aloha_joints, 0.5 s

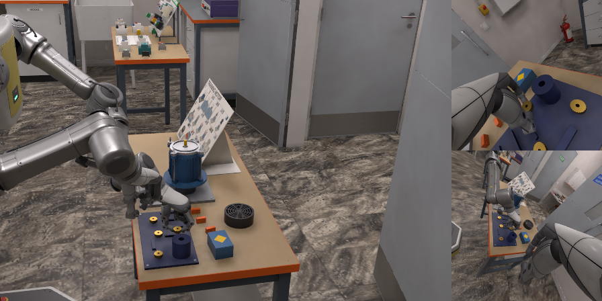R joints -7 73 23 107 102 -81 -41, 462 -562 306, 0 0 -100, 63 78 0, 8, tips 17 33 122, 18 68 123, 7 47 80, -11 44 71. L joints 63 -8 -95 59 22 -57 87, 587 -278 49, 5 -2 -100, -93 36 -5, 7, tips 17 -34 122, 18 -69 123, 7 -47 69, -11 -45 61. Torso joints 850. Base. Camera 412 -1610 963, 21 88 -43, 98 -22 4
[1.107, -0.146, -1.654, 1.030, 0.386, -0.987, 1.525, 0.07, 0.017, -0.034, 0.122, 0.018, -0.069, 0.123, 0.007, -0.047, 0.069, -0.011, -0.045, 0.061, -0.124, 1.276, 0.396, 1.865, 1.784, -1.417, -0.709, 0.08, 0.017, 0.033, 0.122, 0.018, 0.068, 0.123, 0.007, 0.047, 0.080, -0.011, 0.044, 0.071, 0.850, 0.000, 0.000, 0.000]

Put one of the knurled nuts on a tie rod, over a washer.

[1.185, 0.227, -1.603, 1.531, 0.450, -0.991, 1.374, 0.00, 0.017, -0.043, 0.120, 0.020, -0.061, 0.120, 0.007, -0.048, 0.068, -0.011, -0.047, 0.060, -0.126, 1.274, 0.395, 1.863, 1.782, -1.415, -0.712, 0.08, 0.017, 0.033, 0.122, 0.018, 0.068, 0.123, 0.007, 0.047, 0.079, -0.011, 0.044, 0.071, 0.852, 0.000, 0.000, 0.000]
